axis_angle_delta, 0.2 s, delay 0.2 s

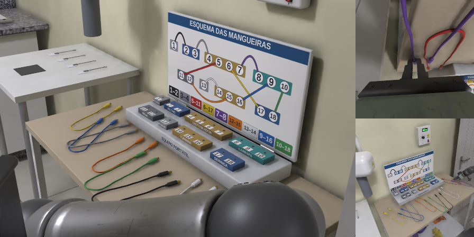R 299 -438 18, 62 -33 -71, 47 89 0, 11. Base. Camera -427 -232 639, 90 5 -43, 6 -100 1

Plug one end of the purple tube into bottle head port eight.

position: 0.1 0.0 1.4; gripper: 0.0
base: 0.0 0.0 0.0
